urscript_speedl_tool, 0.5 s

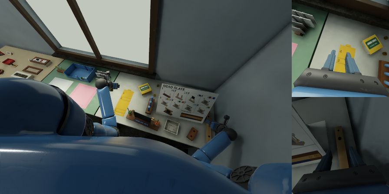R 547 809 227, 17 81 56, 96 -1 -28, 54. L -258 681 508, 12 82 56, 98 0 -20, 33. Base. Camera 868, 0 87 50, 100 0 0

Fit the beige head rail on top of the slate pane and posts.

speedl(in_tool([-0.036, 0.003, 0.064, 0.00, 0.00, 0.00]), a=5) # right
rq_move(108) # right
speedl(in_tool([0.000, 0.000, 0.000, 0.00, 0.00, 0.00]), a=5) # left
rq_move(166) # left
set_base([0.000, 0.000, 0.000])
